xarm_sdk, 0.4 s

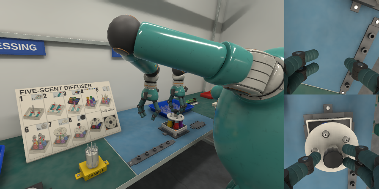R 357 54 127, -6 0 -100, -100 0 6, 32, tips 0 -25 146, 12 24 146, -12 25 147. L 384 240 131, 0 0 -100, -96 -27 0, 39, tips 0 29 145, 12 -28 146, -12 -28 146. Base. Camera -100 679 436, 75 -60 -28, -62 -79 5
right.set_servo_cartesian([357.4, 53.9, 127.4, 176.7, -0.1, -89.8])
right.set_gripper_position(218)
right.move_thumb(0.0, -25.2, 145.8)
right.move_index(11.5, 24.2, 146.4)
right.move_middle(-11.5, 24.5, 146.8)
left.set_servo_cartesian([383.5, 240.2, 131.3, -179.8, -0.3, -74.4])
left.set_gripper_position(264)
left.move_thumb(0.0, 28.5, 145.1)
left.move_index(11.5, -27.9, 146.3)
left.move_middle(-11.5, -27.5, 146.4)
base.move(0.0, 0.0, 0.0)

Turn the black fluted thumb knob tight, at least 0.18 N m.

right.set_servo_cartesian([357.1, 56.3, 127.6, 176.7, -0.1, -38.6])
right.set_gripper_position(217)
right.move_thumb(0.0, -25.1, 145.8)
right.move_index(11.5, 23.6, 146.2)
right.move_middle(-11.5, 24.0, 146.7)
left.set_servo_cartesian([383.5, 240.6, 131.2, -179.8, -0.3, -74.4])
left.set_gripper_position(263)
left.move_thumb(0.0, 28.6, 145.1)
left.move_index(11.5, -27.5, 146.2)
left.move_middle(-11.5, -27.6, 146.3)
base.move(-0.1, 0.2, 0.0)
